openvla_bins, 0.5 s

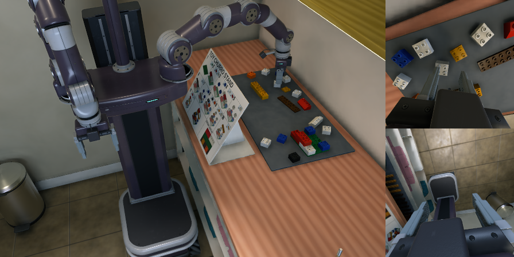R -298 68 1084, 6 75 66, -96 22 -17, 94. L 414 -240 1613, 7 75 66, -22 65 -73, 43. Base. Camera 975, -6 -75 -66

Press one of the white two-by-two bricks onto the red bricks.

128 128 128 128 128 128 255 127 123 140 128 122 124 117 128 128 128
